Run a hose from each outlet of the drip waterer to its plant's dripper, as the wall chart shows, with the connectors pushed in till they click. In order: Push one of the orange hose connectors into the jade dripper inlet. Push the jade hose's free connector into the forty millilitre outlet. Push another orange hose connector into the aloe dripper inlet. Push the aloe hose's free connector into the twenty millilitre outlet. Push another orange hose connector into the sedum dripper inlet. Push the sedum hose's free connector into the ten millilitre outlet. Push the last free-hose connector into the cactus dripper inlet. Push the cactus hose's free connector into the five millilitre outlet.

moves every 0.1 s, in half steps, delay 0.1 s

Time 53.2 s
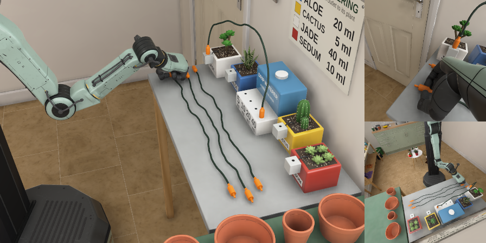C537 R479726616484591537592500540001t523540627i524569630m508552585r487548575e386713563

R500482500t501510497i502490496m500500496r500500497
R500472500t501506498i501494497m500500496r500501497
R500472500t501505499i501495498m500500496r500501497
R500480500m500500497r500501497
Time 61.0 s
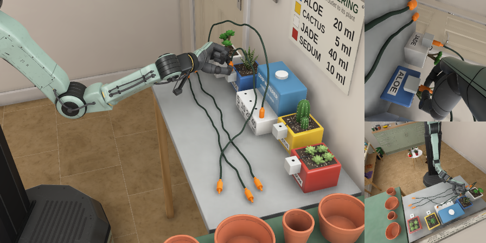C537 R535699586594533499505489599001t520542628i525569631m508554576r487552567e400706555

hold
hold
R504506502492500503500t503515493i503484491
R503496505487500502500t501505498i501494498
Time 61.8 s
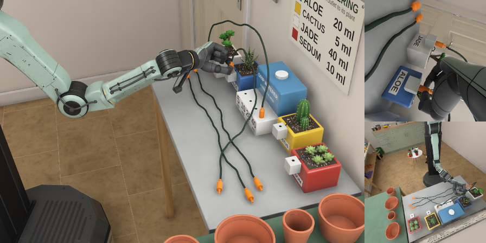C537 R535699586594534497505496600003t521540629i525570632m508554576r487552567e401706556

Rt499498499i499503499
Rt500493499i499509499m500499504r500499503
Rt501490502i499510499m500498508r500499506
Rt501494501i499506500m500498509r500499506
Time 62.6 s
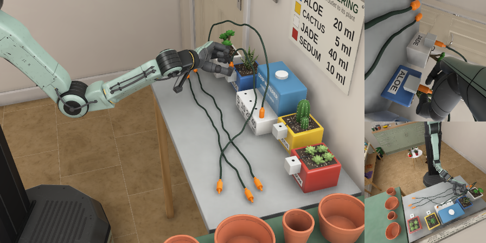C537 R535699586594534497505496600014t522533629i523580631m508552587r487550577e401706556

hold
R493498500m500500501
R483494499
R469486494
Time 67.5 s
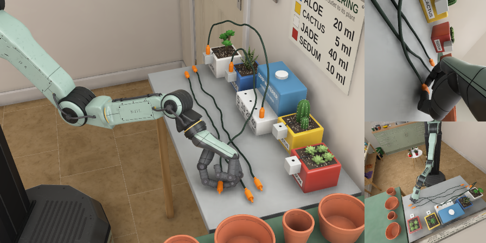C537 R515724465493579439599499488003t522540629i524572631m508552590r487548579e411696531

Rt501509495i502491495m500500496r500500497
Rt502513493i503488493r500500496
R497506502t501512494i502489494m500500496
R497500502i502488495m500500496r500500497
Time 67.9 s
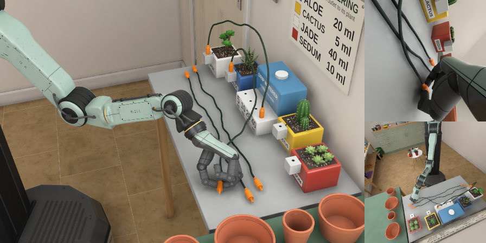C537 R515724465493579439599499487002t522541628i525571630m508552586r487548576e411696531

R498488501t501512495m500500496r500500497
R500476500i502488494m500500496r500500497
R500474500t502509496i501491495m500500496r500501497
R500480500t501505498i500495497m500500496r500501497
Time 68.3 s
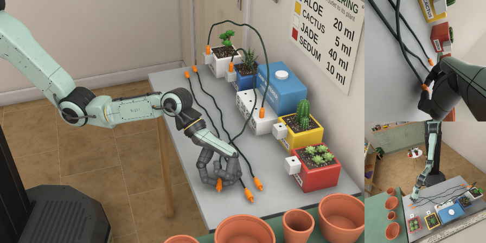C537 R514722465492579439599500488002t522541628i525570631m508552581r487548573e411695531

R500490500m500500496r500501497
R500496500m500501497r500501497
Rr500501498
hold
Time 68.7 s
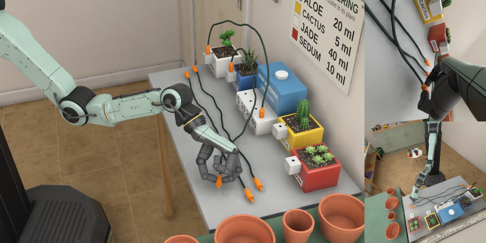C537 R514719465492579439599500488002t522540628i524570631m508553576r487550568e412695530

Rm500501500r500502499
hold
R500498500t501506497i501494497
R493490497504504495500t501509496i501491496
R485478496508510487500
R477466501513518479500t501510496i502490495
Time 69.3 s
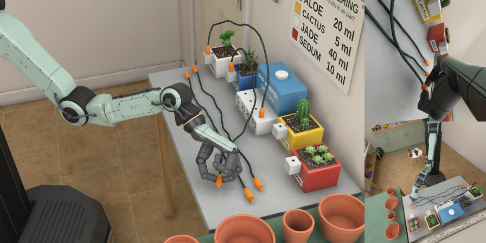C537 R514718465493580440599499486003t522540628i524570631m508554576r487552567e411695530

R473458511518524473500
R478454524522528468500t502511495i502489494
R482454538527532465500t502514494i502487493
R487458549528534462500t502516493i503485492
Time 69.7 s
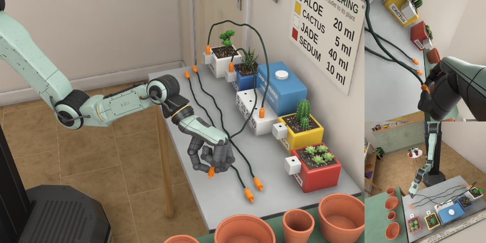C537 R509710468501588452593482469003t522540629i524570631m508554576r487552567e407699531

R492462556526536463500t503518491i504483490
R493462562527536465500t503520489i504481488
R493462562526534463500t504522488i505479487
R493462562526534463500
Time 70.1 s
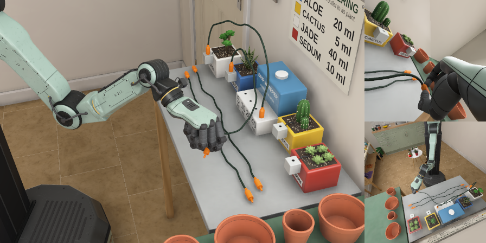C537 R507701481517594469574467441002t522541629i524570631m508554576r487552567e404702537

R494466564528534462500
R501472567526534463500
R512482572525532466500
R528494578525532466500
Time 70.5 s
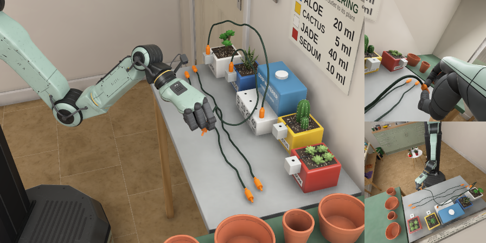C537 R507693495538591480545464418002t522541629i524570631m508554576r487552567e401705544

R538506583525532466500
R546512587524530467500
R550516589522530468500
R553518590524530467500
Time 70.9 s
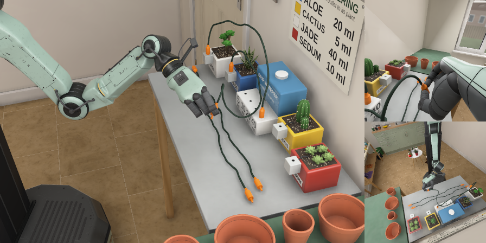C537 R517693516559580486511474404002t522541629i524570631m508554576r487552567e405704555

R552518588524528467500
R550518582522526468500
R547518574520524472500
R539520555516520480500
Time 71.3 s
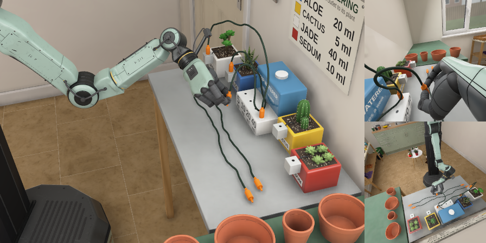C537 R528696533572567484488489401002t522541629i524570631m508554576r487552567e410700563

R532518537510512486500
R521514517507506493500
R512508504t503520489i504481488
R504504499t503518490i504483489m500500499
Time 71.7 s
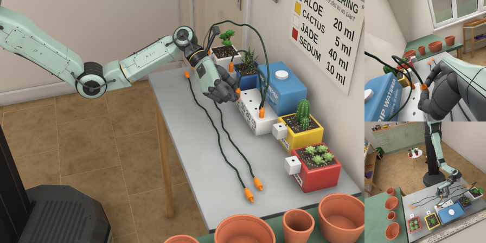C537 R536700542578560481476500403002t522541629i524570631m508554576r487552567e416695568

R502502499t502514493i503487492m500501498r499500499
Rt502510495i502490494
hold
Rm500499501
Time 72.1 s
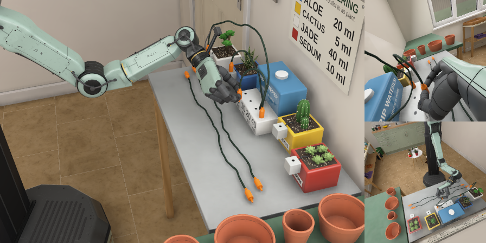C537 R536701541578560482477500403003t522541629i525570631m508555574r486552566e416695568

hold
hold
R511500498499500498500
R521500496
